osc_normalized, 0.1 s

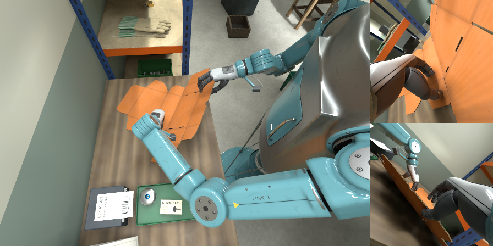R 404 -60 143, 41 18 -90, 83 34 45, 31, tips 15 23 125, 21 69 125, 4 69 125. L 552 105 18, 6 0 -100, -26 97 -1, 50, tips 15 -14 124, 21 -78 126, 4 -80 125. Base. Camera 342 406 684, 15 -47 -87, -94 -34 2

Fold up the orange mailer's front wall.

[0.092, 0.001, 0.063, -0.012, 0.036, -0.026, 0.42, 0.000, 0.000, 0.000, 0.000, 0.000, 0.000, 0.000, 0.000, 0.000, 0.000, 0.000, 0.000, 0.000, 0.000, 0.000, -0.03, 0.000, 0.000, 0.000, 0.000, 0.000, 0.000, 0.000, 0.000, 0.000, 0.000, 0.000, 0.000]
